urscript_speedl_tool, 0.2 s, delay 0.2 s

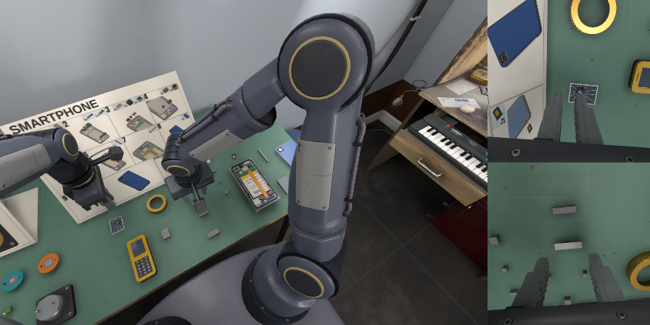R -140 587 305, -7 99 12, -87 0 -50, 42. L -354 551 265, 1 100 1, 50 0 -87, 12. Base. Camera 638, 0 82 58, 100 0 0

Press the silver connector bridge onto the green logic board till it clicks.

speedl(in_tool([0.007, -0.001, 0.054, 0.00, 0.00, 0.00]), a=5) # right
rq_move(157) # right
speedl(in_tool([0.000, 0.000, 0.000, 0.00, 0.00, 0.00]), a=5) # left
rq_move(226) # left
set_base([0.000, 0.000, 0.00])
